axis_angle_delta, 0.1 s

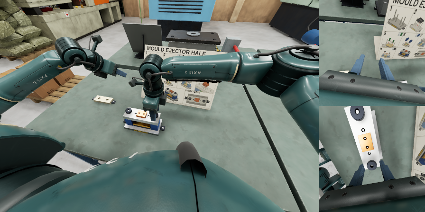R 373 97 975, 0 0 -100, 100 -1 0, 44. L 511 305 1059, 68 -19 -71, -27 -96 0, 42. Base. Head 13 48. Camera 106 17 1337, 65 15 -75, 22 -98 0

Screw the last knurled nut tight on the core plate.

right position: -0.1 0.0 -0.9; rotation: -0.98 -0.17 -0.01 0.5; gripper: 0.4
base: 0.0 0.0 0.0
